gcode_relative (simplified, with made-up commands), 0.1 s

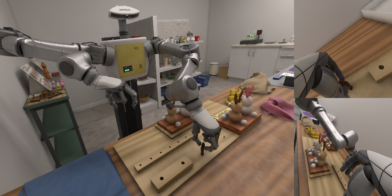R 535 -268 205, 0 26 -97, 70 69 18, 67, tips 12 9 134, 26 92 135, 7 92 135, -11 44 71. L 782 -83 50, -4 1 -100, -100 -6 4, 5, tips 17 -35 122, 18 -66 124, 7 -47 80, -10 -44 71. Base. Camera 1024 -452 441, -79 47 -39, 55 83 -9

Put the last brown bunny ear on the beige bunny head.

T1 G91 G1 X0.0 Y0.0 Z0.0 A0.0 B0.0 C0.0 S67.2
T2 G91 G1 X-0.3 Y-0.1 Z-1.1 A0.0 B0.0 C0.0 S0.4
T2 M100 (thumb) 0.3 -2.0 0.1
T2 M100 (index) 0.3 2.8 0.2
